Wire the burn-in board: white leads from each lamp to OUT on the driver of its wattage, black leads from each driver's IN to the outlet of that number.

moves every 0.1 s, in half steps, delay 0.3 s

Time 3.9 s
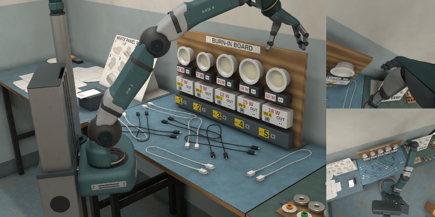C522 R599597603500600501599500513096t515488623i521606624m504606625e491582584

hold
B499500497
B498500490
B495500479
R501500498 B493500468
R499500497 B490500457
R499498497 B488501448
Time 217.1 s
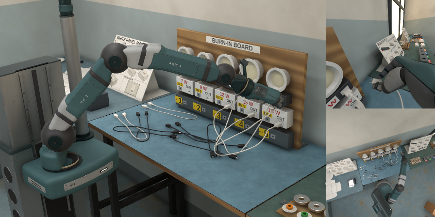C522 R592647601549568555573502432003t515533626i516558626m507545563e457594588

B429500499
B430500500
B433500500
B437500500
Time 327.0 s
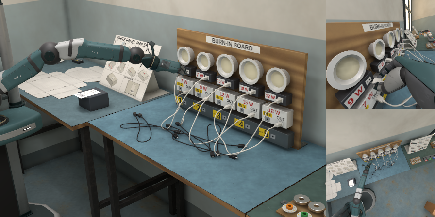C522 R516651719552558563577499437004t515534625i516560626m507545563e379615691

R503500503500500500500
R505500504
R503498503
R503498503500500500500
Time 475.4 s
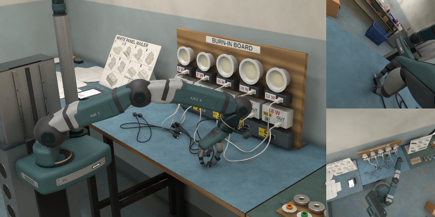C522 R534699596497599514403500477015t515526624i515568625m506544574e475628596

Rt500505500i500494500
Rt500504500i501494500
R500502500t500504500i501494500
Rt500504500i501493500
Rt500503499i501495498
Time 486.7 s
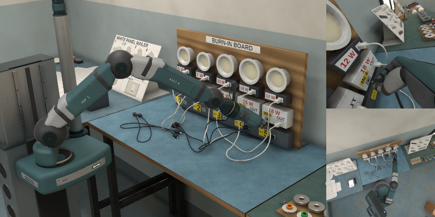C522 R587675629553550569563532429004t515534624i516559625m507545563e460604601

hold
hold
hold
hold
R506498500497498503500
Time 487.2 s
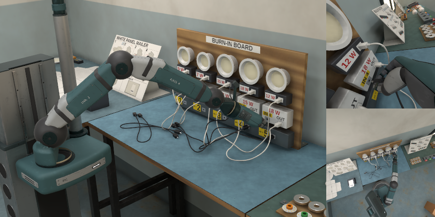C522 R587675629553550569563531429004t515533624i516559625m507546562e460605602

R515496501493496508500
R514498503493496506500
R508498503
R503498503
R503498503
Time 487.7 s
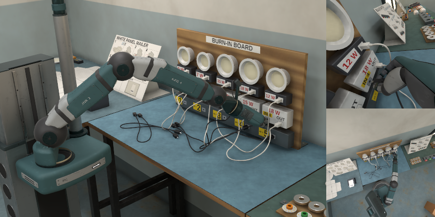C522 R589675630550554568563531429004t515533624i516559625m507546562e461606602

R503500503
R503500503500500500500
R503500503
R503500503t501508498i502491497
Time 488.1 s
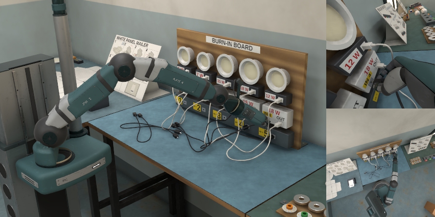C522 R590675630549554568563531429004t515533624i516559625m507546562e462607602

hold
Rt501508498
Rt501510497i501489496
Rt501512497i501488496
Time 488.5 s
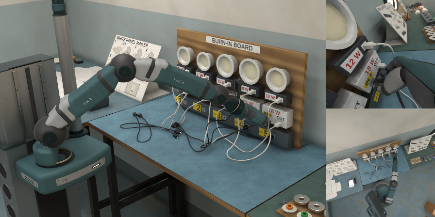C522 R590675631549554568564531429004t515533624i516559625m507546562e463608602

Rt502514496i502486495
Rt502512496i502488496
Rt502514495i503486495
Rt502516495i503484494
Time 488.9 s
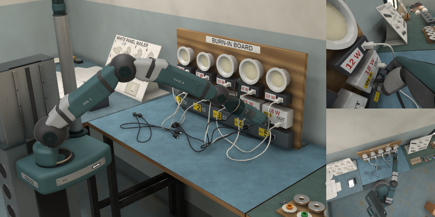C522 R590675631549554568564531429004t515533624i516559625m507546562e463608602

Rt502517494i503482493
hold
R501500503t503520493i503479492
R500500504t504528489i505473487m500499501
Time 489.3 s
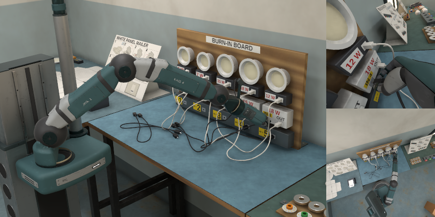C522 R590675631549554568564531429004t515533624i517559625m507546562e463608602

R499500508500498500500t504529488i504472486
R498500510i504471485
R500502513t504529487
R500502513500498500500
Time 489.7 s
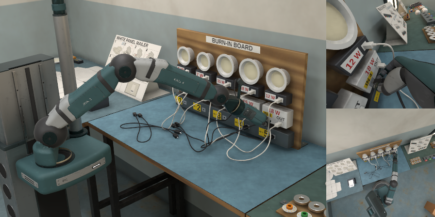C522 R590675631549554568564531429002t514534624i516558625m507545563e463608602

R499502515
hold
hold
hold
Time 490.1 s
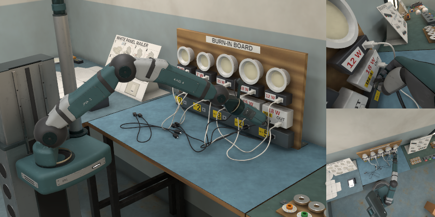C522 R590675631549554568564531430002t514535623i517559625m507545563e463608603

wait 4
R505500521
R509500527500496500500
R509500529
R506502524
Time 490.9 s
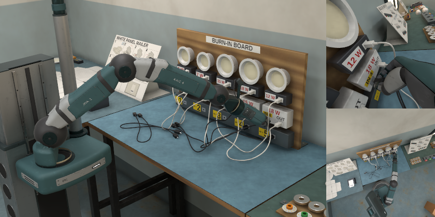C522 R590675632549554568564531430001t515536623i517560626m507545563e463608603

R505502521
R506502524
R506504524
R508504524
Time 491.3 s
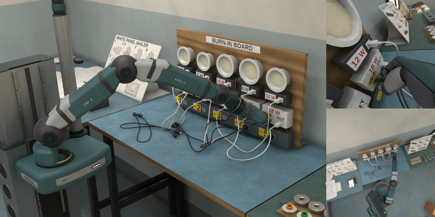C522 R591675633548554569564531430001t514537623i516561626m507545563e464609603

R509504527
hold
hold
hold
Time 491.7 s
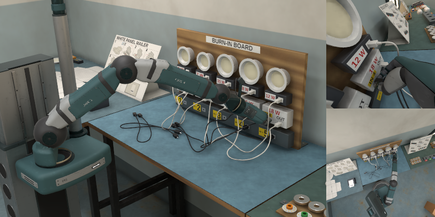C522 R591675633548554569564531430001t514536623i516561626m507545563e464609603

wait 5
R506504524t502514495i503483494
R506504519t501500500i500499500
R503502514t500498500i500502500
R502502507t500497500i500504500
R501502503500500500500t500493500i500507500m500500502
